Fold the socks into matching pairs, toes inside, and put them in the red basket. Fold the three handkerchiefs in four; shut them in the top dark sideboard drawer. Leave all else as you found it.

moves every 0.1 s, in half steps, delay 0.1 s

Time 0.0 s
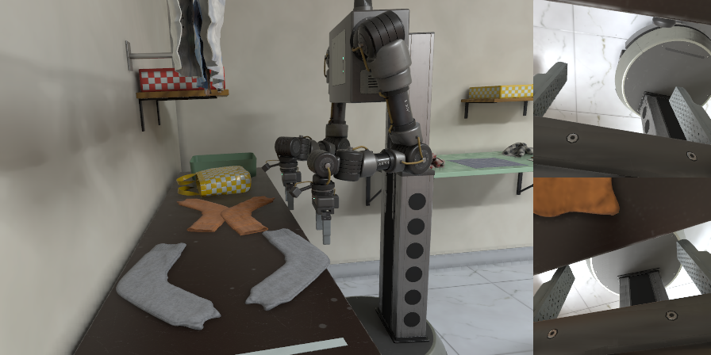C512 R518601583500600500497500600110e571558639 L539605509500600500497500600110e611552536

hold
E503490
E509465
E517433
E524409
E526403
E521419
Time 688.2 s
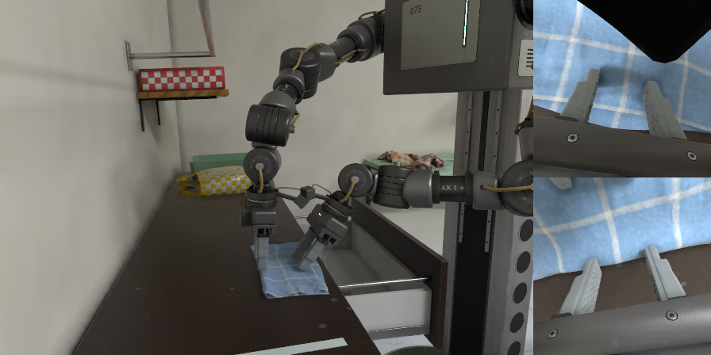C512 R494591436493600499513500401048e522490484 L515593438441581492487500599047e618548411

R500516500
R500510500
R500504500
hold
hold
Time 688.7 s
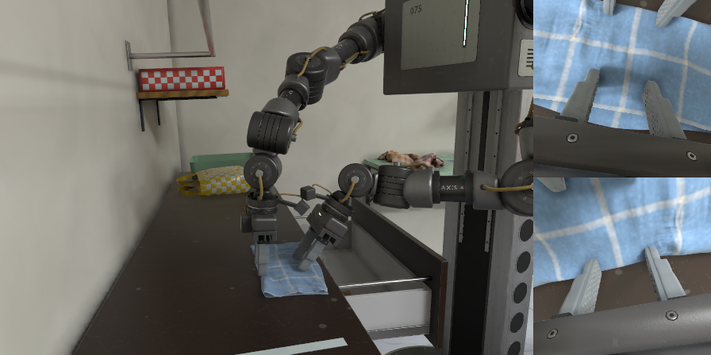C512 R495594436493600499513500401048e525492482 L515593439441581492487500599047e618548411

R500504500500500500497 L503504499500500500497
hold
hold
R500504500500500500497 L501506498501500498497
hold
R499504502500500500497 L501504498501500498497
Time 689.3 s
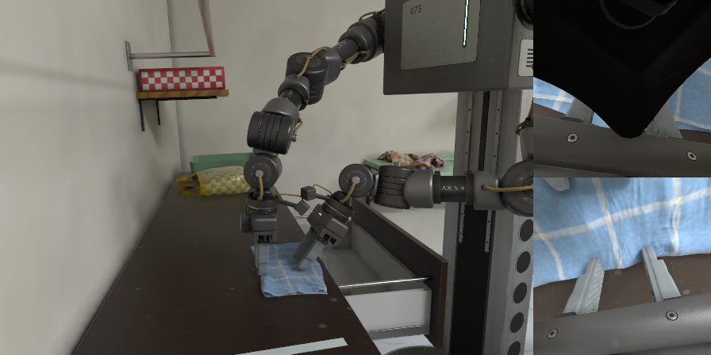C512 R495594436493600499514500401042e525493482 L515593438441580493487499599042e618548411

hold
R499504502500502500497 L502506501498500499497
hold
R500504500500500500497 L502504501501500498497
hold
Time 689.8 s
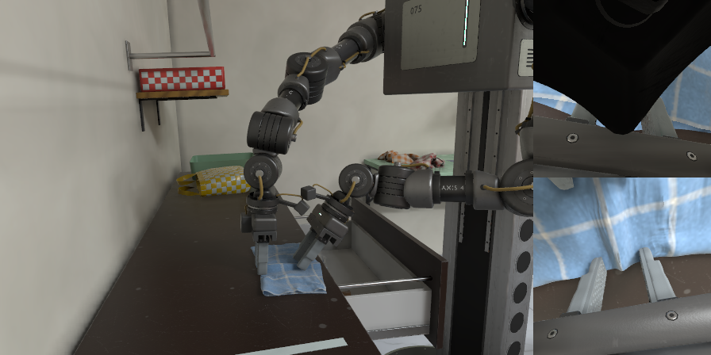C512 R495594436493600499513500401034e525492482 L515593438441580492487500599033e618548410

R500504500500500500497 L501504498501500498497
hold
R499504502500500500497 L501504498500500500497
hold
R499504502500500500497 L502504501500500500497
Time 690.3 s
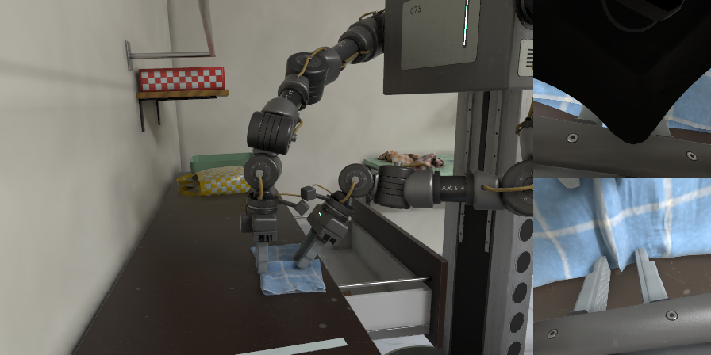C512 R495594436493600499513500401028e525492482 L515593438441580493487499599027e618548411

hold
R500504500500500500497 L500506500499500497497
hold
R499504502500500500497 L501504498501500498497
hold
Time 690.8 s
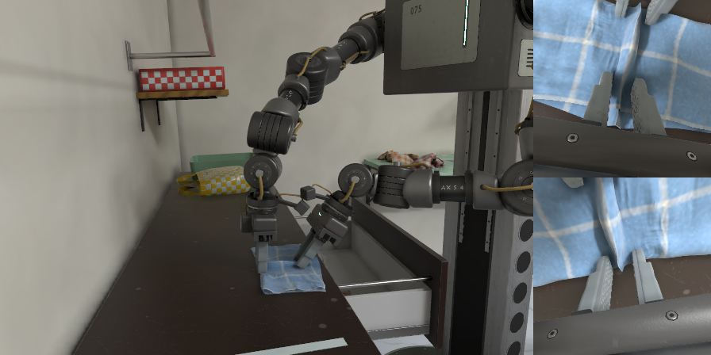C512 R495594436493600499514500401020e525493482 L515593438442581492487500599019e618548411

R499504502500502500497 L502504501500500500497
hold
R500504500500500500497 L502504501498502499497
L501506498
R500504500500500500497 L501506498501500498497
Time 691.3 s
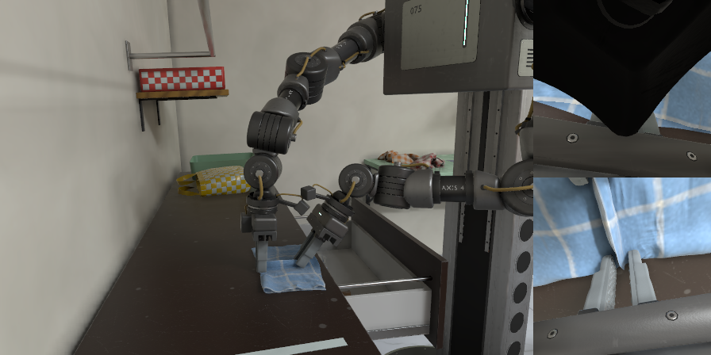C512 R495594436493600499513500401015e525492483 L515593439441580492487500599013e618548410

hold
R500504500500500500497 L503504499501500498497
hold
R499504502500500500497
hold
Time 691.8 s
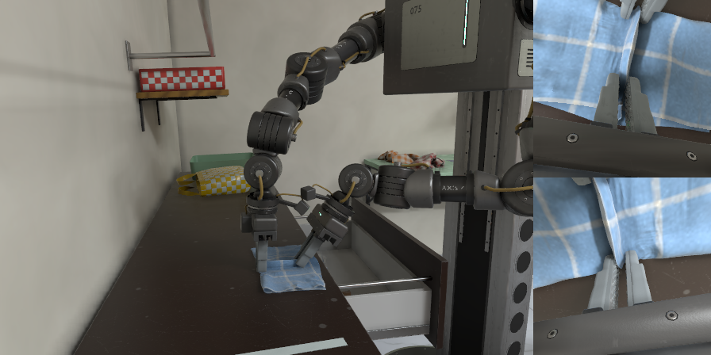C512 R495594436493600499513500401005e525492483 L515593439441581493487499599009e618548411

R499504502502500501497
hold
hold
hold
hold
R499504502500500500504 L501506498498500499497
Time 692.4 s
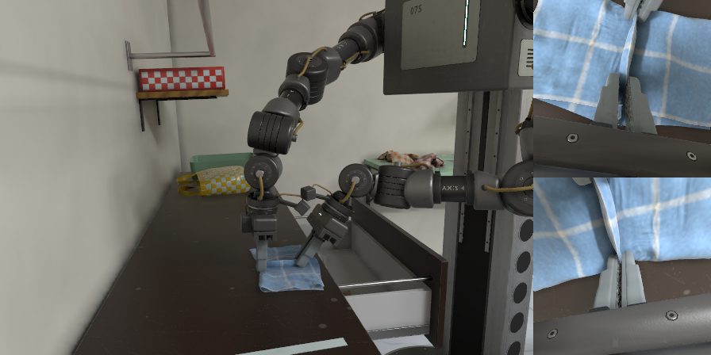C512 R495594436493600499513500401002e525493482 L515593439441581493487499599009e618548411

hold
L501504498499500497504
hold
hold
L503504499500500500500
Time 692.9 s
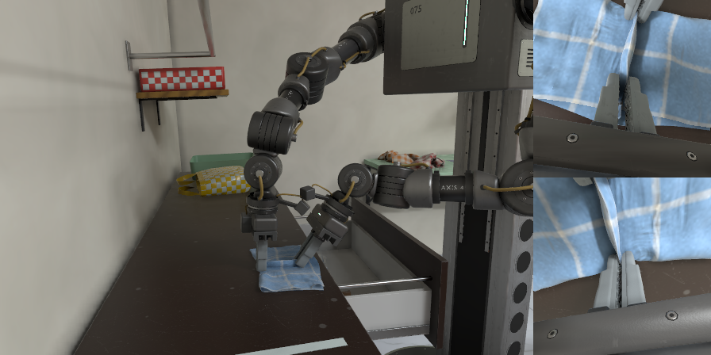C512 R495594436493600499514500401002e525493482 L515593438442581493487500599008e618548411

hold
hold
hold
R499498502 L501500498
R499490502 L501492498
R498480499 L500482500500500500500
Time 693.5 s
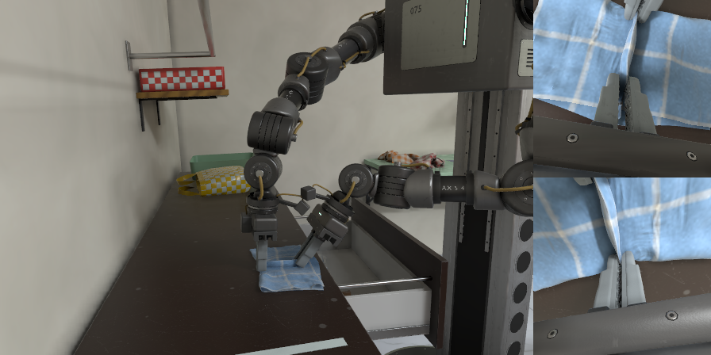C512 R495594436493600499514500401002e524492483 L515593438442581493487500599008e618548411

R498472499499500502500 L502472501
R500468500 L502468501499500502500
R502468501 L502468501
R500468500 L499470502
R500470500499500502500 L500470500
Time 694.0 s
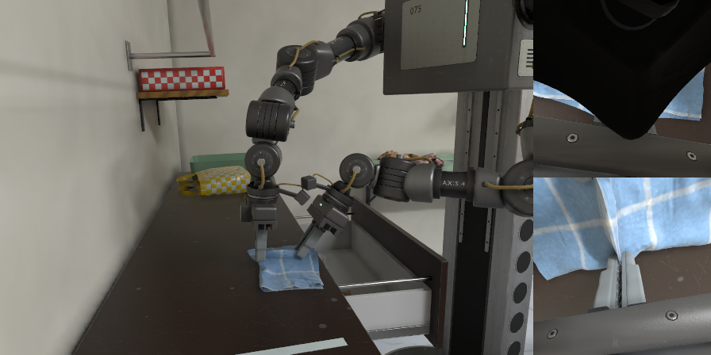C512 R495587436492600499513500401002e519486486 L515586438441580492487500599008e617548409

R500474500 L498474499
R502482501 L500480500499500502500
R500490500
L500496500
hold
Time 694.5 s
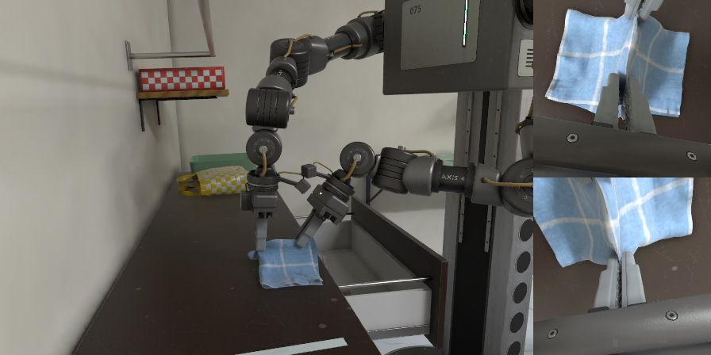C512 R495582436491600499513500401002e516482488 L515581438440580492487500599008e617547408

hold
hold
R500490500 L502492501
R503480499 L502482501
R503468499501500503500 L504468500501500503500
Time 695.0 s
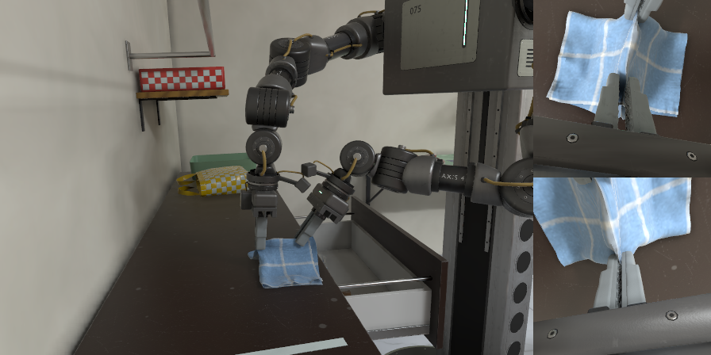C512 R494581436491600498513500401002e515481488 L515580438440580492487500599008e616547408

R507462499 L507462499
R510458498499500502500e485464504 L510460498
R514462498499500502500 L512462497499500502500
R516466499 L515466496498500504500
R519472498499500502500 L518470495
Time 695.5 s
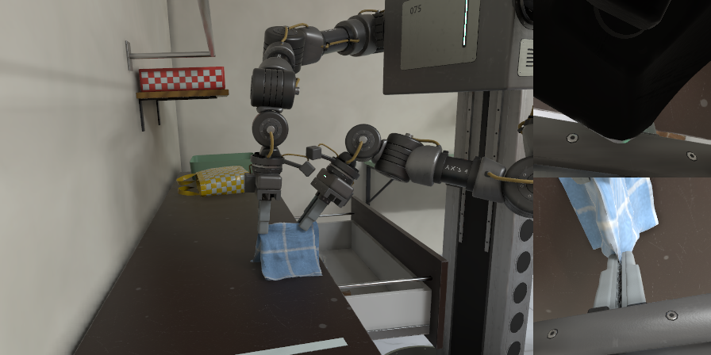C512 R497572436489599498513500401002e512474490 L518570438438578492487500599008e616546403

R520474494498500504500 L520476494499500502500
R523478493496500503500 L523478493496500503500
R528480491495500502500 L527480491495500502500
R532484489493500501500 L532482489493500501500
R529490490 L530488492496500500500
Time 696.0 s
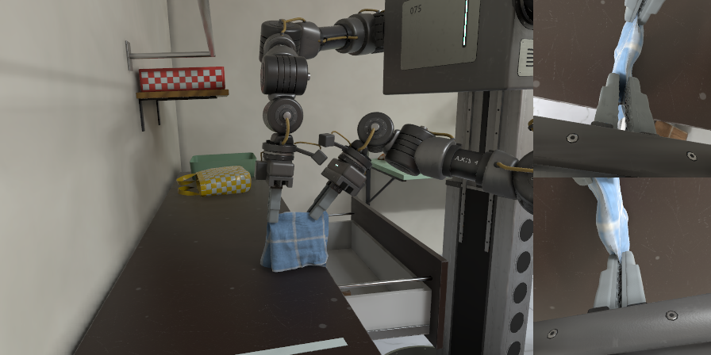C512 R503566434487599495513497401002e510470491 L524565436437577490487503599008e613540391

R522492491496500500500 L524494492496500500500
R513496495 L513498495
hold
hold
hold
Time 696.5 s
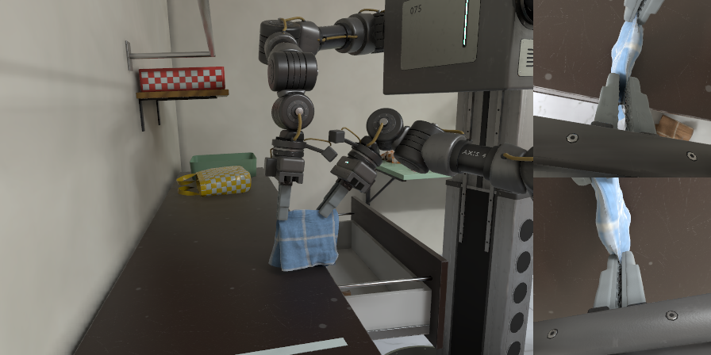C512 R507565432487599493513495401002e510470492 L527564435437577488487505599008e612537385

L500500500
hold
hold
hold
hold
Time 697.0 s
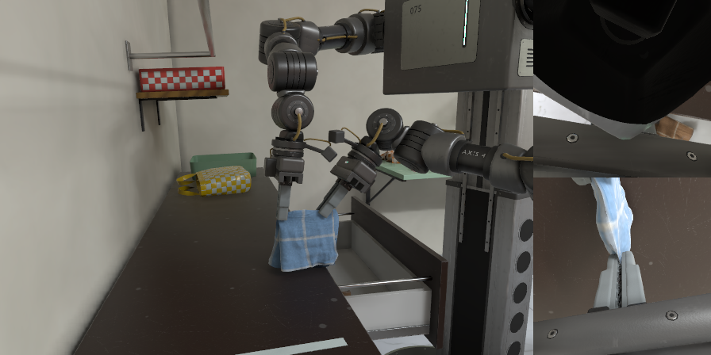C512 R507565432487599493513495401002e510470492 L527564435437577488487505599008e612537385

hold
hold
hold
hold
hold
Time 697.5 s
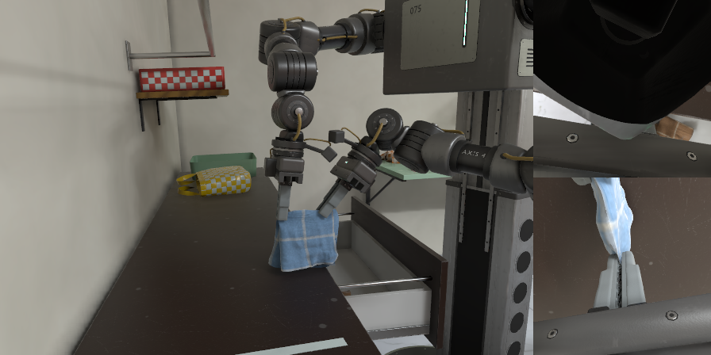C512 R507565432487599493513495401002e510470492 L527564435437577488487505599008e612537385

hold
hold
hold
hold
R499492502 L499492502
R501486503 L501486503
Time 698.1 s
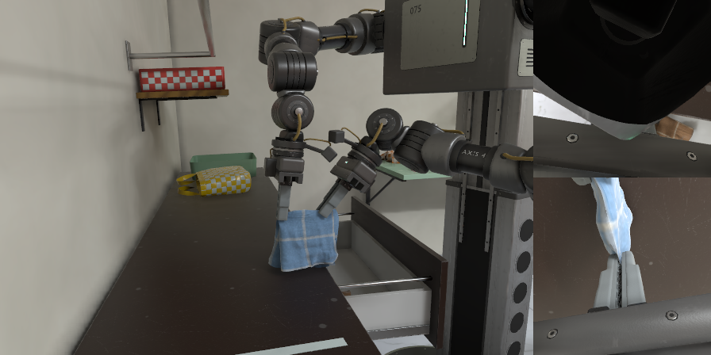C512 R507565432487599493513495401002e510470492 L527564435437577488487505599008e612537385

R501480503 L501480503
R501482503 L501482503
R499486502 L499488502
hold
hold
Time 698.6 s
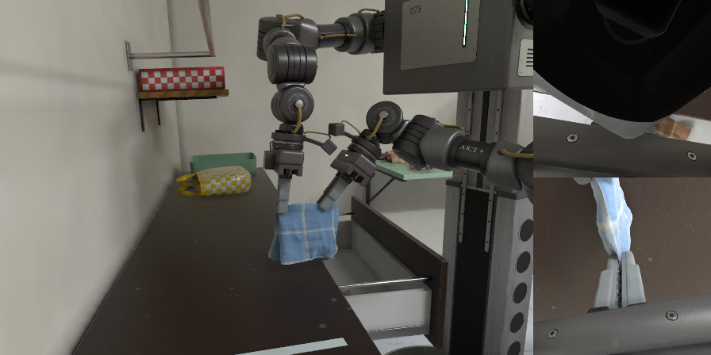C512 R506561433487599493513495401002e509468493 L527560435437577488487505599008e611536385

hold
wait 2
R500508500497500501500 L501506503497500501500
R501516503494500499500 L500514504494500499500
R498524508492500498500 L498524508490500497500
R497528512487500498500 L498530513488500497500
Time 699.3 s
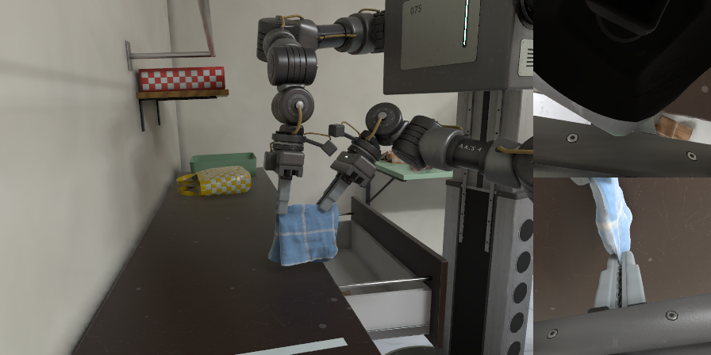C512 R507563433487599491513492401002e508470495 L527562436437576486487508599008e606533383

R498530519486500498500 L498528519487500498500
R498528523486500498500 L498526523487500498500
R498522528487500498500 L498522528487500498500
R497518530489500499500 L498518528487500498500
R496516531487500498500 L497516530490500497500
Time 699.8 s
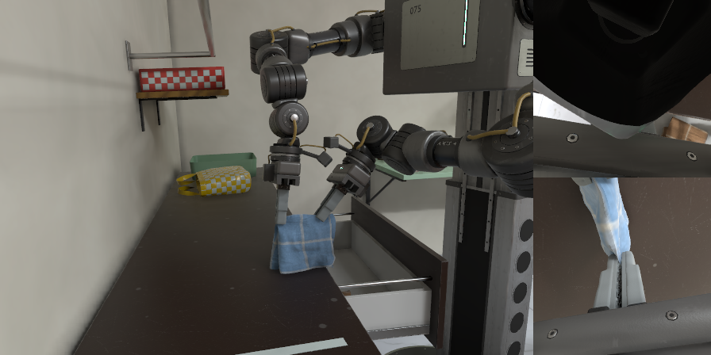C512 R506570438489597481513482402002e503474505 L526568440438575478487518598008e596527384

R496518531487500498500 L498516532490500497500
R496520531487500498500 L496518531490500497500
R497518530490500497500 L496518531489500499500
R498520528490500497500 L497522530490500497500
R497520525489500499500 L498520528490500497500
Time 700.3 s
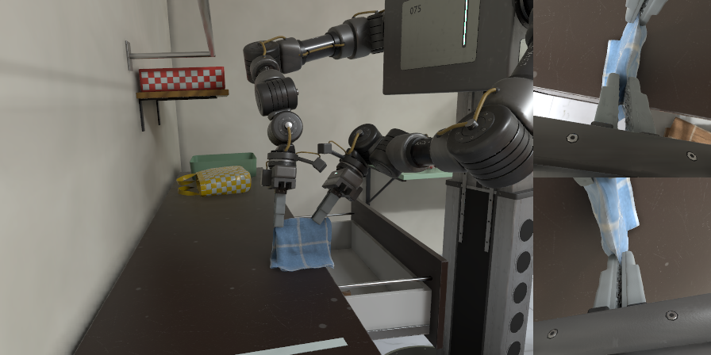C512 R505574446490595472513473405002e499479518 L525573448439574471487527595008e587525392

R496522527489500499500e493516548 L498522528490502497500
R498522528489500499500 L498520528489502499500
R497522530489500499500 L498522528489500499500
R496522527490500497500 L496522527490500497500
R496522527490500497500 L496524527492500498500
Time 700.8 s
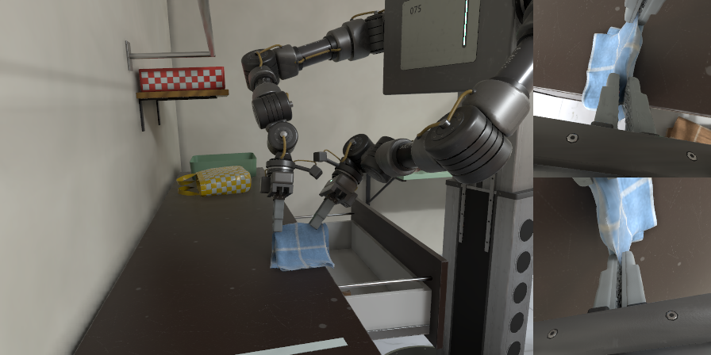C512 R504580453491592462512464408002e498485533 L525579455440571464488536592008e582526404

R497524525490500497500 L499522526492500498500
R499520521491500500500 L500518522494500499500
R498514517 L499514515496500500500
R500506509 L498508508
hold
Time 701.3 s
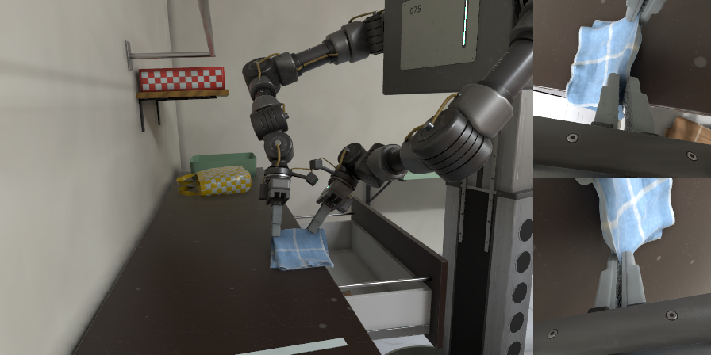C512 R503585458491590457512458410002e498488540 L524583460440570460488542590008e581527411

hold
hold
hold
R500496504498500499500 L500496504498500499500
R500492509496500498500 L500492509496500498500
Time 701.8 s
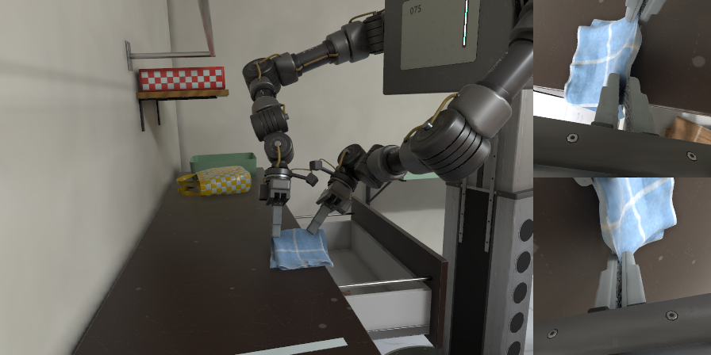C512 R503585458491590457512458410002e498489541 L524584461440569460488542590008e581527412

R499490515494500499500 L501490516494500499500
R501490521494500499500 L502490519494500499500
R500494522494500499500 L500492522494500499500
R499498524494500499500 L499498524494500499500
R499502520494500499500 L499502520494500499500
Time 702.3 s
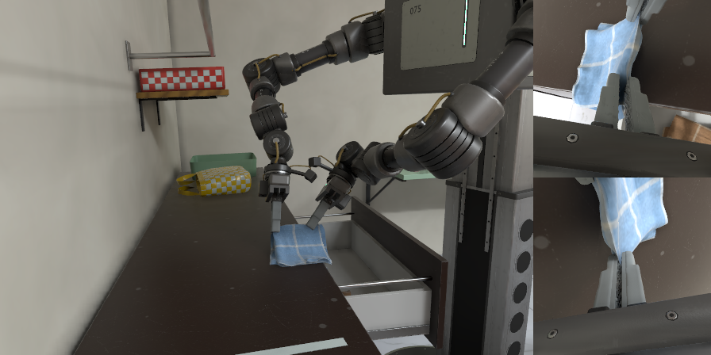C512 R503583462492588453512454412002e498488547 L524582464441568457488546588008e579527416

R499502515 L499502515
R498502508 L500502509
hold
hold
hold
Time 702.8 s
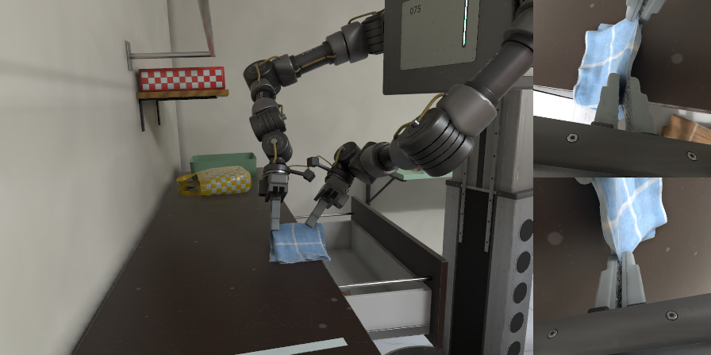C512 R503583466492587451511452413002e498489552 L524582468441567455489548587008e579527421

R501504503 L499504502
R500508504498500499500 L500510504498500499500
R500516509 L500516509
R501520512497500501500 L502520510
R501522512 L501522512497500501500
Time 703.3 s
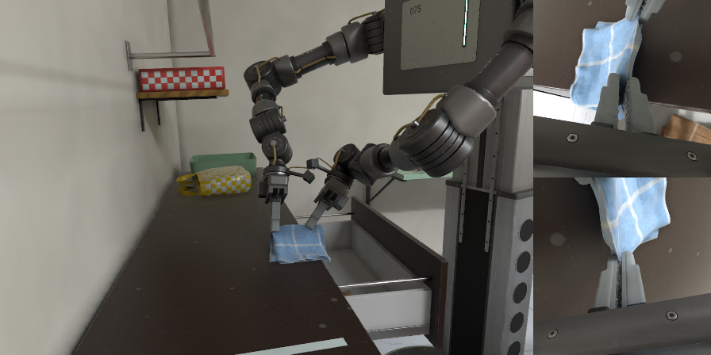C512 R503586467493586450511451413002e499491554 L524585469441567455489549587008e580528423

R499520511497500501500 L501520512
R500518509498500499500 L499516511
R501514507 L501514507
Re499498497
hold
